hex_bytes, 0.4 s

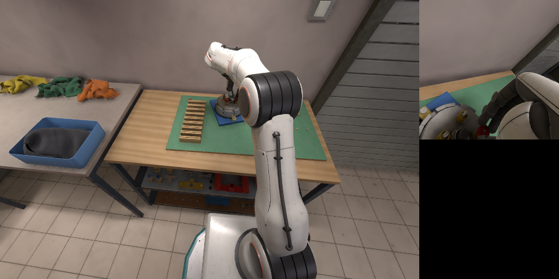R 145 568 740, 2 100 1, 89 -2 46, 13, tips 20 46 177, 34 81 178, 8 80 178, -14 61 79, -31 60 72. Base. Head 5 52. Camera 1466, 0 79 62, 100 0 0

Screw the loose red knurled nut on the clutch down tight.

8077FE7FF7F97ECA7EFFC800800800800800800800800800800800800800800800800800800800800
